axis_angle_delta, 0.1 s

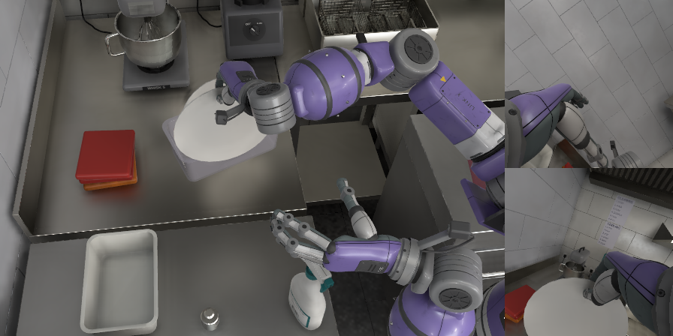R 551 -457 458, 30 -37 -88, 8 -91 41, 0, tips 15 44 123, 16 58 124, 7 45 63, -11 43 56. L 443 -97 590, 45 -89 5, -89 -45 -8, 96, tips 15 12 123, 21 -106 124, 4 -106 125, -13 -107 122. Camera 581 297 1211, -8 -60 -80, -99 12 1

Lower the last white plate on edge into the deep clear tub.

right position: -1.0 -6.0 0.4; rotation: -0.02 -0.02 1.00 1.6; thumb: 0.2 1.2 -0.5; index: 0.1 -1.0 -0.4; middle: 0.0 0.0 0.0; ring: 0.0 0.0 0.0
left position: 0.0 0.0 0.0
